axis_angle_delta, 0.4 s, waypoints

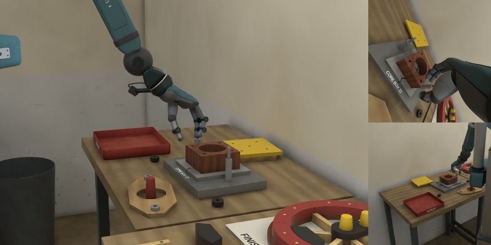R 491 457 994, 33 -9 -94, 32 95 2, 38, tips 15 20 124, 24 73 125, 7 73 125. Base. Camera 1360 -546 1361, -64 73 -24, 75 66 0

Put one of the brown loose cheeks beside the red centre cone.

position: 0.3 3.5 -3.4; rotation: -0.23 -0.51 0.83 9.8; gripper: 3.8; thumb: 0.0 0.0 0.0; index: 0.0 0.0 -0.1; middle: 0.0 0.0 0.0
base: 0.0 0.0 0.0
